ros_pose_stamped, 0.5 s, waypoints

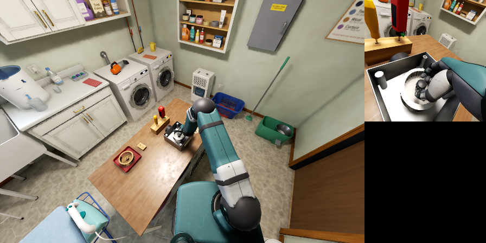R 590 237 82, -4 35 -94, 99 -11 -8, 36, tips 15 22 124, 24 72 125, 7 72 125. Base. Camera 17 178 955, 63 4 -78, 6 -100 0
pose: {position: {x: 0.5897, y: 0.2368, z: 0.0817}, orientation: {x: -0.737, y: -0.651, z: -0.102, w: 0.148}}
gripper: {position: 0.0356}
thumb: {thumb_x: 0.0152, thumb_y: 0.0215, thumb_z: 0.1242}
index: {index_x: 0.0238, index_y: 0.0723, index_z: 0.1253}
middle: {middle_x: 0.0066, middle_y: 0.0718, middle_z: 0.1254}
base: {forward: 0.0000, left: 0.0000, turn_left: 0.000}

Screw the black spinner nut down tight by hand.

pose: {position: {x: 0.5894, y: 0.2368, z: 0.1057}, orientation: {x: -0.737, y: -0.651, z: -0.102, w: 0.148}}
gripper: {position: 0.0355}
thumb: {thumb_x: 0.0154, thumb_y: 0.0218, thumb_z: 0.1243}
index: {index_x: 0.0238, index_y: 0.0726, index_z: 0.1255}
